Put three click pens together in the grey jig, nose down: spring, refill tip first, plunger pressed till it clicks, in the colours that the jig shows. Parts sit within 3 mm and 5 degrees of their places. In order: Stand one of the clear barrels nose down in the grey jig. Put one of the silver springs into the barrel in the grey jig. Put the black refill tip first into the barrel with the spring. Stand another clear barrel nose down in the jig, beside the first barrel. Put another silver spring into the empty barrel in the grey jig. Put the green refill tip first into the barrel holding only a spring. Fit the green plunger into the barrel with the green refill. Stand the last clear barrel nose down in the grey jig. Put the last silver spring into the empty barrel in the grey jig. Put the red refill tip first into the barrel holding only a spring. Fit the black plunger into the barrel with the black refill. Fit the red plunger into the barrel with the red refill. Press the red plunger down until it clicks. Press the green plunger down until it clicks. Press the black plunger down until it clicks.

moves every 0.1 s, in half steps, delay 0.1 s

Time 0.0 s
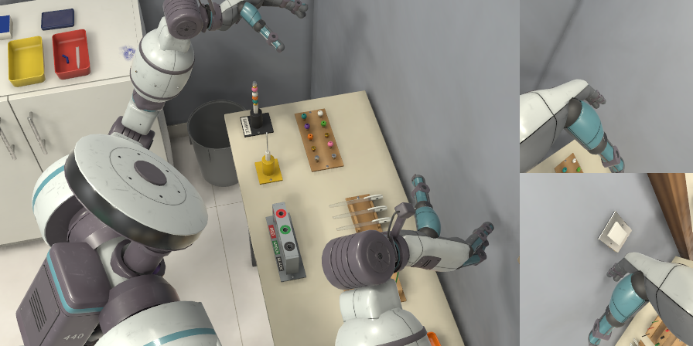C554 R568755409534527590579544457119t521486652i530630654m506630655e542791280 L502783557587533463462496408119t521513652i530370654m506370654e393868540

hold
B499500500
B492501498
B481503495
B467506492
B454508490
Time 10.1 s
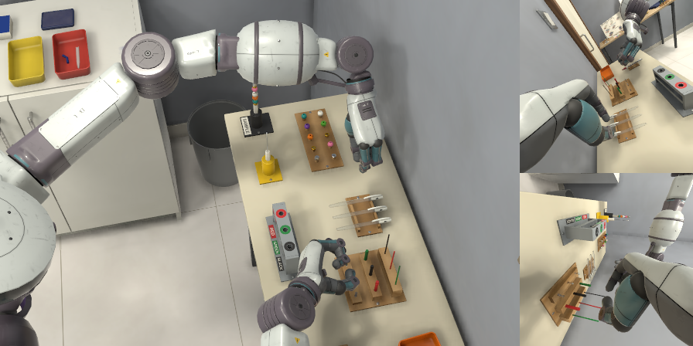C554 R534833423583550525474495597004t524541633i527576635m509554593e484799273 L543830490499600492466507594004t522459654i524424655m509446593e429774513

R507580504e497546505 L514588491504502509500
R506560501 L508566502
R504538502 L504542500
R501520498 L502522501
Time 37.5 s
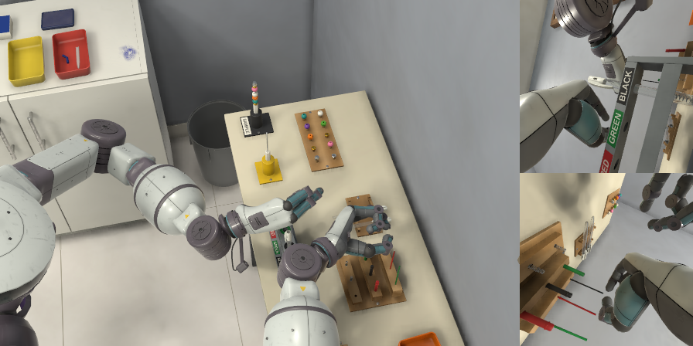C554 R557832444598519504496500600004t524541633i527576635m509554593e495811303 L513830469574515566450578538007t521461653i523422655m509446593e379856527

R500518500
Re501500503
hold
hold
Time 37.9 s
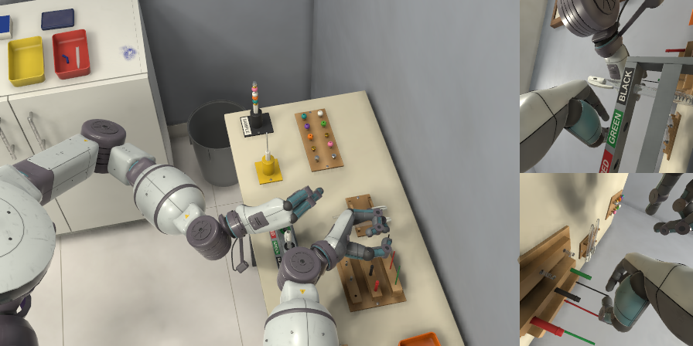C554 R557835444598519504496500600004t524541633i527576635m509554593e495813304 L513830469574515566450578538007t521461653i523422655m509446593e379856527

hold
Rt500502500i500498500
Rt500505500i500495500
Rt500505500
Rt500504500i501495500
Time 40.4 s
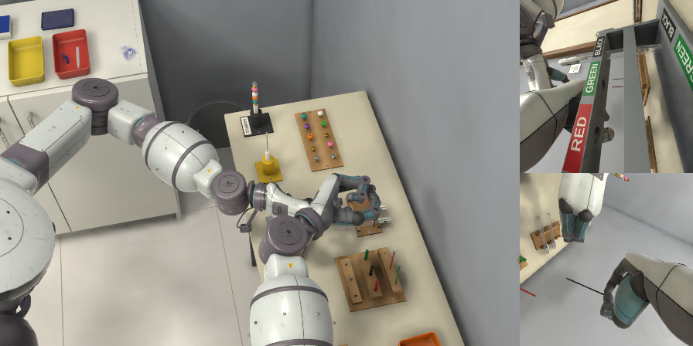C554 R542798444598518511489500599000t524549633i528565635m509555579e495789299 L529838466590526534457544579007t521461653i523422655m509446593e379831539

R392486499500492500500
R392490499498492499500e500492500
R392490499498492499500e502490505
R395490501500492500500e502484508
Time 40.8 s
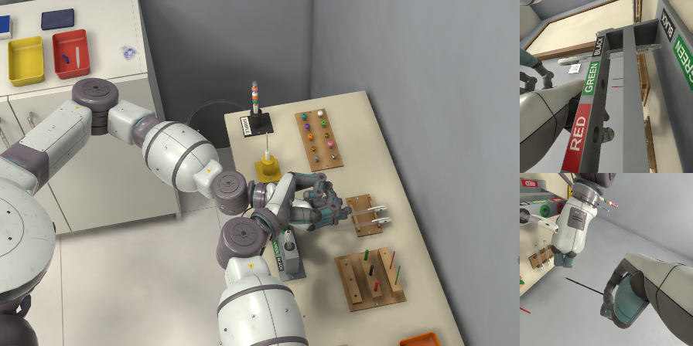C554 R522795444597518516483500599000t524549633i528565635m509555579e495788299 L529838466590526534457544579007t521461653i523422655m509446593e379831539

R401494499500492500500
R420506498500494500500
R441520500500494500500
R470528502500494500500
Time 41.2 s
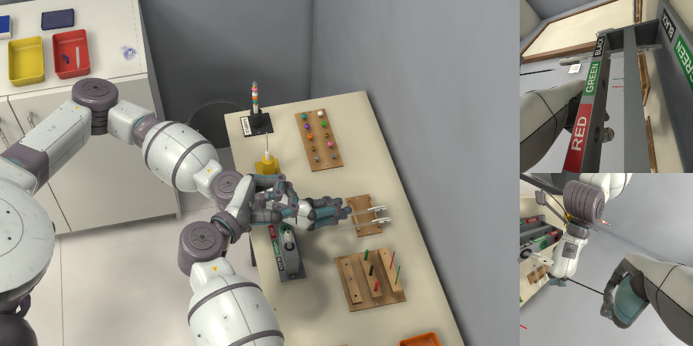C554 R502796444596518522478500597000t524549633i528565635m509555579e496787301 L529838466590526534457544579007t521461653i523422655m509446593e379831539

R490528502
hold
R500506500 L500500500
hold
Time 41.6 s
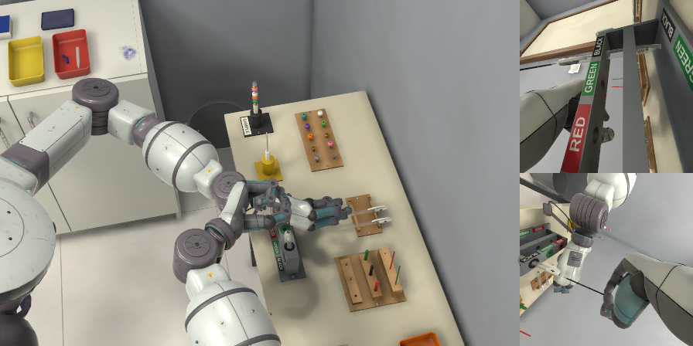C554 R501800444596518523476500597000t524549633i528565635m509555579e496790301 L529838466590526534457544579007t521461653i523422655m509446593e379831539

hold
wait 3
R500506500 L498500499
R501514498502500501500e499504497
R501522498 L496500498
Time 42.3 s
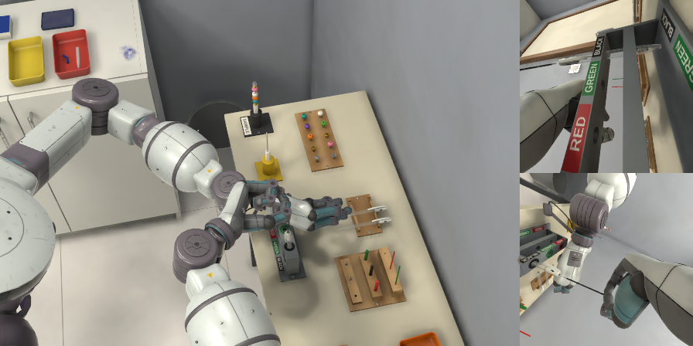C554 R501800444596518523476500597000t524549633i528565635m509555579e496791301 L529838466590526534457544579007t521461653i523422655m509446593e379831539

R501524498
R500534500 L495498497
R500544500 L495498497
R500556500 L493498496
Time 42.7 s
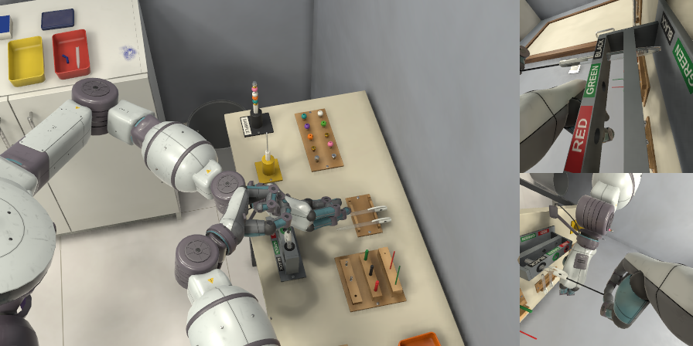C554 R501806444595518524476499597000t524549633i528565635m509555579e496796300 L528838465590526535457544579007t521461653i523422655m509446593e378831540

R501560498e497538496 L493496496
R499564497e496536498 L495498497
R498558499 L496498498
R498548499 L496500498
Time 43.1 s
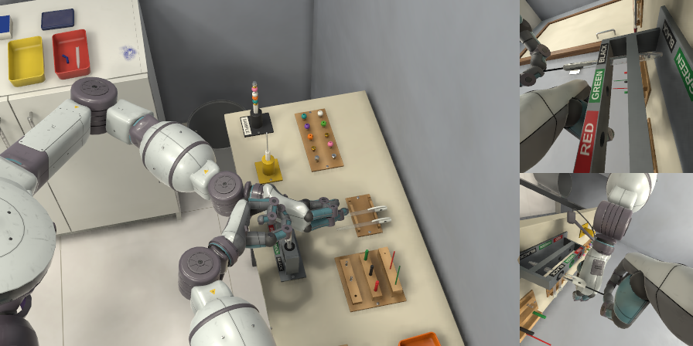C554 R501817444596518524476499597000t524549633i528565635m509555579e495801300 L527837465590526534457544579007t521461653i523422655m509446593e378831540

R500532500
R500516500
R500506500
hold
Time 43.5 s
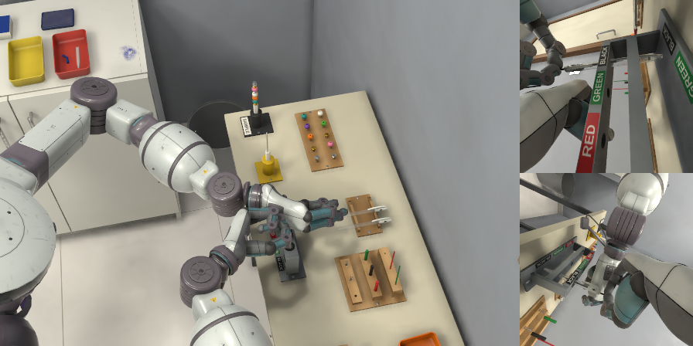C554 R501825444596518524476499597000t524549633i528565635m509555579e495807300 L527837464590526534457544579007t521461653i523422655m509446593e378831540

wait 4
R500502500
R500506500
R500508500
R500508500
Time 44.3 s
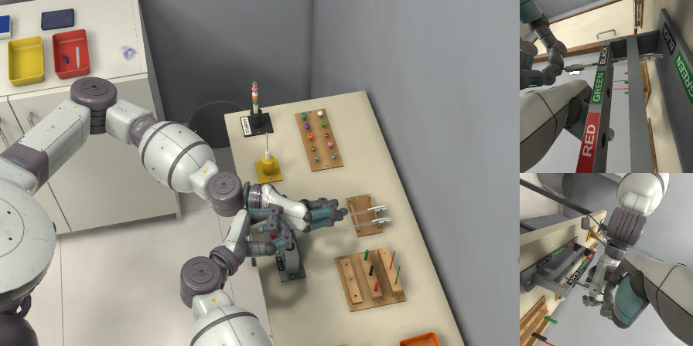C554 R501825444596518524476500597000t524549633i528565635m509555579e495808300 L527837465590526534457544579007t521461653i523422655m509446593e378831540

R500506500
R500506500
hold
hold
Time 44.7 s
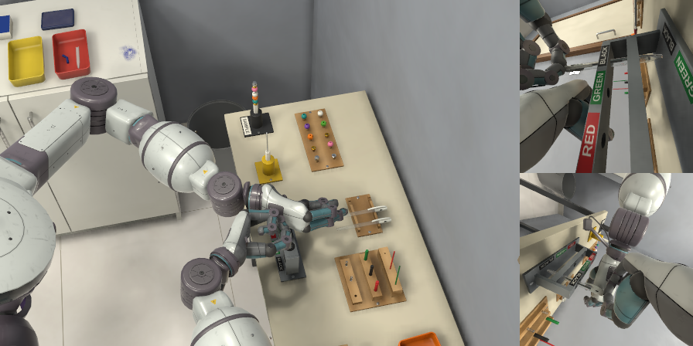C554 R501826444596518524476500597000t524549633i528565635m509555579e495809299 L527837465590526534457544579007t521461653i523422655m509446593e378831540

hold
Rt502505498i501496498m500501499
Rt501502499i501498499m500501500
Rt500499500i500501500m500499500
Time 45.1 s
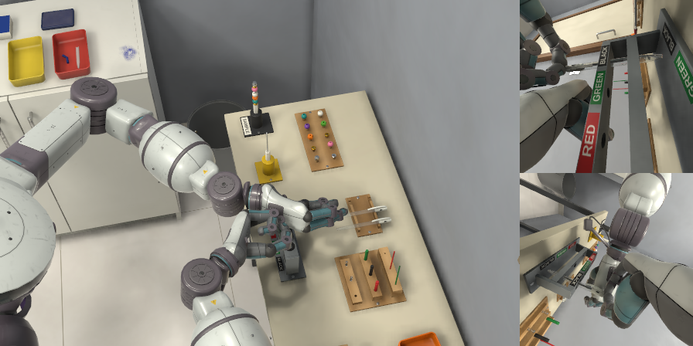C554 R501826444596518524476500597000t524549633i528565635m509556579e495809299 L527837465590526534457544579007t521461653i523422655m509446593e378831540

Rm500499501
hold
Rt500496500i499505500m500499505
Rt500493501i499508500m500500507
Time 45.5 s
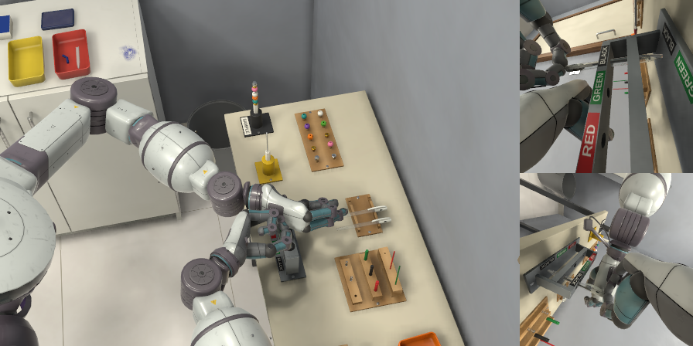C554 R501826444596518524476500597000t524547633i528566636m509555580e495809299 L527837465590526534457544579007t521461653i523422655m509446593e378831540

Rt500492500i499509500m500499509
Rt500496500m500500508
hold
Rm500501503
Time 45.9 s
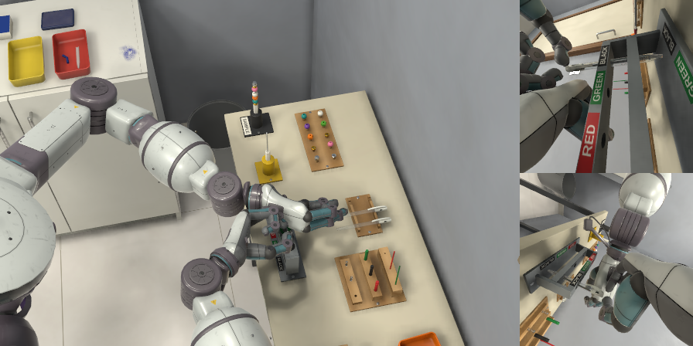C554 R501826444596518524476500597004t524540633i527575636m509554590e495809299 L527837465590526534457544579007t521461653i523422655m509446593e378831540

hold
Rm499500501
hold
Rm500500501
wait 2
R503490499 L497494501499506502500t500498500i500502500
R504478500502500501500 L494488503498512504500t501497499
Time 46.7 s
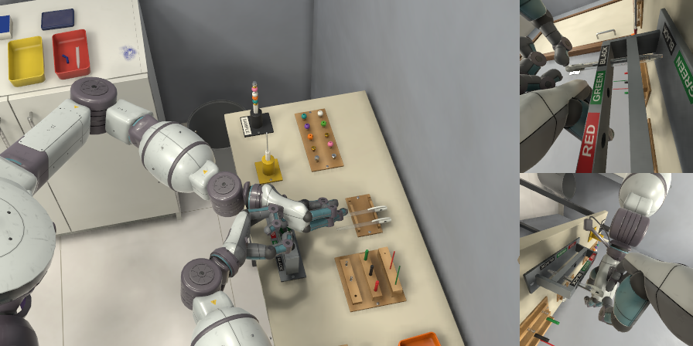C554 R501826444596518524476500597004t524540633i527576636m509554593e495808299 L527837464590526534457544579007t521461653i523422655m509446593e377830540

R514466496500498504500 L490476506494522506500t501493498i501505499m500500497
R525464491498498508500e498454474 L487466507494532508500t500499500i500499500m499500500
R549474481498498512500 L484454509491544509500t500502501i500500501m500500501
R564492473498496517500 L483448511489552512500i500499501
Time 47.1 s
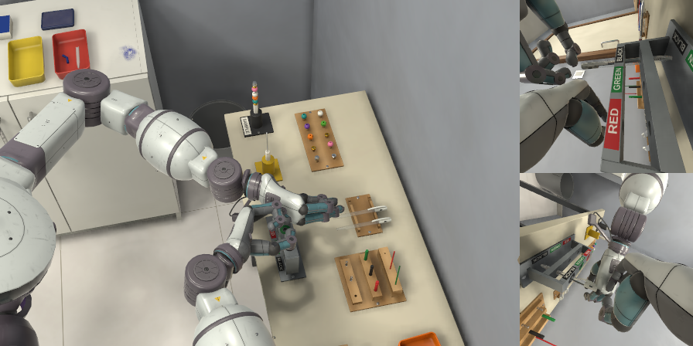C554 R504821443595521524475499597004t524540633i527576636m509554593e494804297 L525833465593530521467545583001t522457652i524426654m509446591e373825543

R583502467498494521500 L487450511489554517500
R596504465497494523500 L492452511489550524500e510418512
R590508464497496523500 L506466514493538530500e529418504
R581512468495496522500 L517482516499526536500e545420497
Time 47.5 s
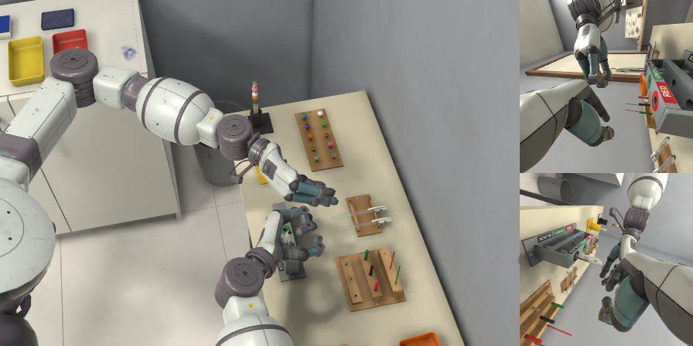C554 R522821436590535527472497596004t524540633i527576635m509554593e490795283 L522823466589542482494549587004t521460653i524424655m509446593e372807547

R570526472496496520500 L526492514503518540500e555422491
R561546476498496517500 L536502517508510548500e569420482
R543574482498496512500 L545514517512504554500e580416473
R524588490498498508500 L552518517515498556500e591410462
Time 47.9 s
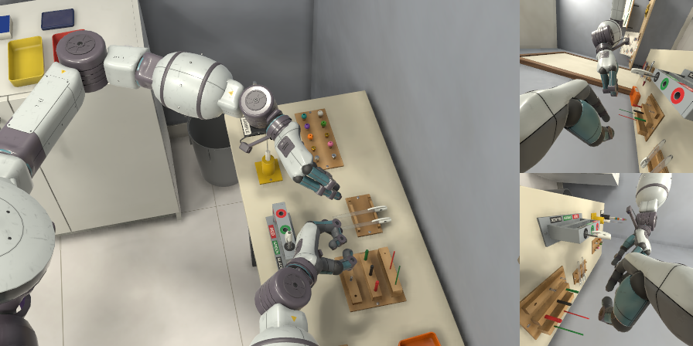C554 R534828431583547528470496595004t524540633i527576635m509554593e488793278 L527824469570566475490545589004t521460653i524424655m509446593e386792543

R508588498499498506500 L554518518518496555500e599408451
R498586499 L552522517520496556500e605422440
R498572499 L554520518518496555500e609430427
R500552500499500502500 L555522516518496555500e616446415
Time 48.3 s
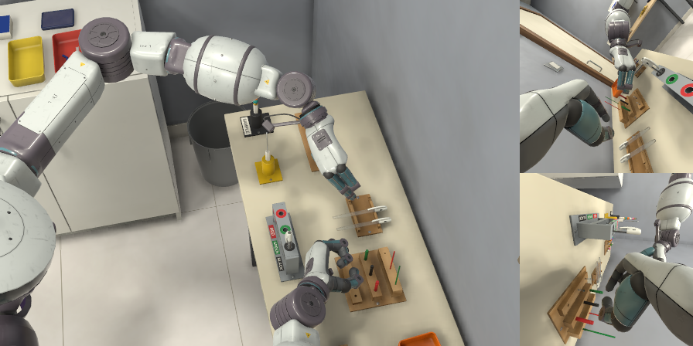C554 R536846430581551529469495595004t524540633i527576635m509554593e487803279 L536829473540591485474527593004t521460653i524424655m509446593e406777532

R502528501 L554526513516496554500e624462401
R498516499 L551550511516500551500e627498391
R500504500 L547562509512502545500
L534576505507504533500
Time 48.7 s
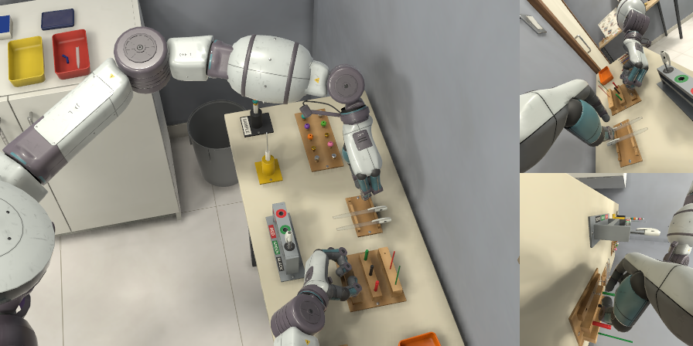C554 R536852430581551529469495595004t524540633i527576635m509554593e487805279 L545836477504600495467506594004t521460653i524424655m509446593e431775511

L521570502502504522500
L511556501501502512500
L504534500501502507500
hold
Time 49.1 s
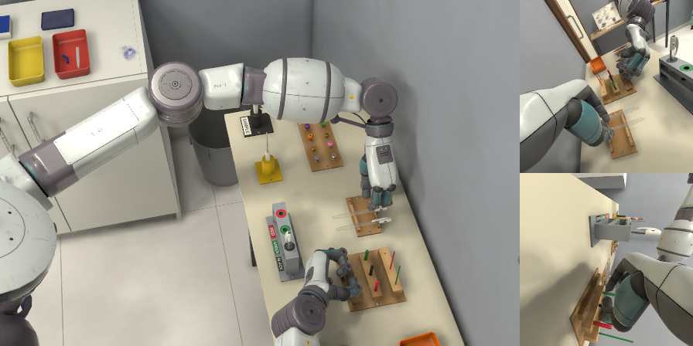C554 R537852430581551529469495595004t524540633i527576635m509554593e487805279 L549848477490599496468500595004t521460653i524424655m509446593e440782501

hold
hold
hold
hold
hold
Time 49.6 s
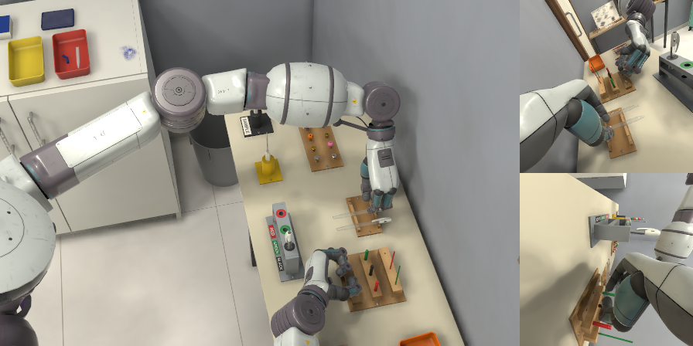C554 R537852430581551529469495595004t524540633i527576635m509554593e487805279 L549850477488599497469499595004t521460653i524424655m509446593e441784500

hold
L500508500
L500516500
L500526500
L503528499
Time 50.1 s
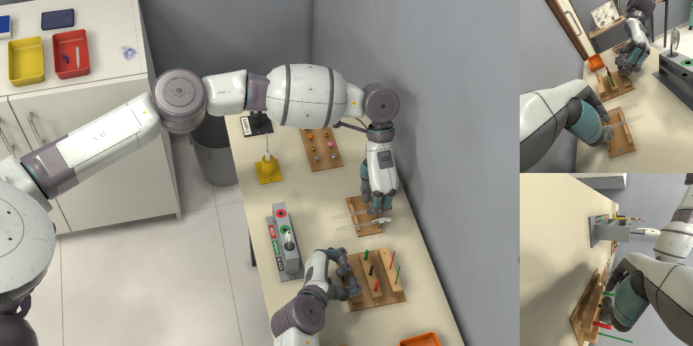C554 R536852430581551529469495595004t524540633i527576635m509554593e487805279 L549852477488599497469499595004t521460653i524424655m509446593e441785500

L501526498
L500520500
L500512500
L500504500
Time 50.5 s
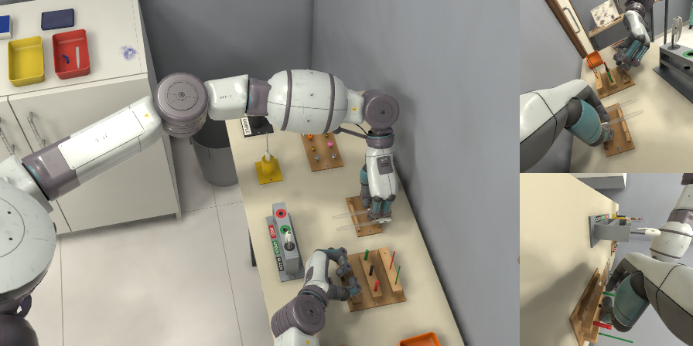C554 R537852430581551529469495595004t524540633i527576635m509554593e487805279 L549857477488599497469499595004t521460653i524424655m509446593e442787500

hold
hold
Lt500495500i500504500
Lt500494500i500506500
Lt500494500i501506500
